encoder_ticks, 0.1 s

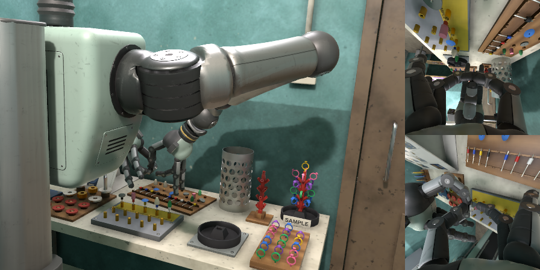R joints 107 40 -123 120 -25 8 -104, 451 -1 139, 0 64 -77, 8 -77 -64, 15, tips 0 -18 145, 23 96 135, 0 14 146, -23 96 135. L joints 99 46 -119 120 -25 10 -18, 449 14 124, -1 -71 -71, 100 0 -1, 0, tips 0 8 129, 23 -87 140, 0 -4 131, -23 -88 140. Torso joints 718. Base. Camera -531 -540 500, 91 36 -22, 38 -92 5
3266,2501,647,3419,1759,2145,860,15,0,-18,145,23,96,135,0,14,146,-23,96,135,3171,2574,697,3409,1763,2158,1847,0,0,8,129,23,-87,140,0,-4,131,-23,-88,140,718,0,0,2048

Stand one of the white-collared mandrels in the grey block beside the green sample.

3265,2500,648,3418,1759,2143,860,6,0,-14,145,23,102,129,0,9,146,-23,102,129,3171,2574,697,3409,1763,2157,1847,0,0,5,125,23,-86,141,0,-2,130,-23,-86,141,718,0,0,2048
